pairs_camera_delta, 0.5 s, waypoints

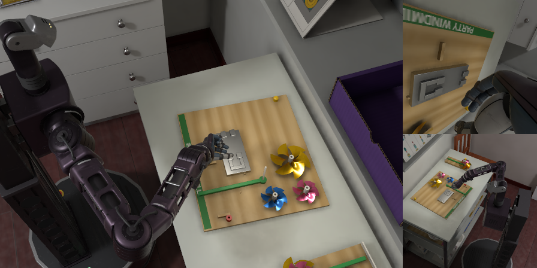R 77 54 1404, 84 11 53, -42 -48 77, 20, tips 13 23 104, 20 55 105, 5 56 105, -9 33 56, -18 32 50. Base. Camera 1358, -1 -53 -85

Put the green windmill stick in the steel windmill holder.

position x=+29 y=+35 z=+3 rotation rx=-0.1 ry=-18.7 rz=+28.4 grip=-1 thumb thumb_x=+0 thumb_y=+0 thumb_z=+0 index index_x=+0 index_y=+0 index_z=+0 middle middle_x=+0 middle_y=-1 middle_z=+0 ring ring_x=+0 ring_y=+0 ring_z=+0 little little_x=+0 little_y=+0 little_z=+0 | base forward=+0 left=+0 turn_left=+0.0
